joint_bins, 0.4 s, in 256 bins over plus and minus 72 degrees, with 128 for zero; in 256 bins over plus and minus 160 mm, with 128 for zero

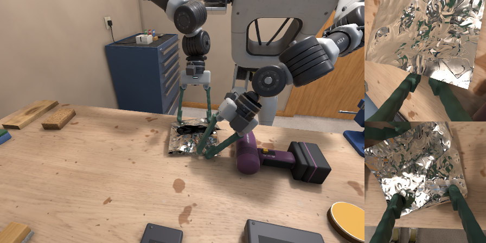R joints 126 48 -123 124 -53 -29 -31, 531 -293 42, 40 6 -91, 16 -99 0, 90. L joints 92 -19 -61 30 -52 -20 121, 673 -238 23, 22 -55 -81, -7 81 -58, 15. Torso joints 475. Camera 1065 -214 391, -81 -19 -56, -22 98 -1

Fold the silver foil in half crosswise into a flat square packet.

128 127 128 127 128 128 129 185 128 128 128 128 128 128 128 32 128
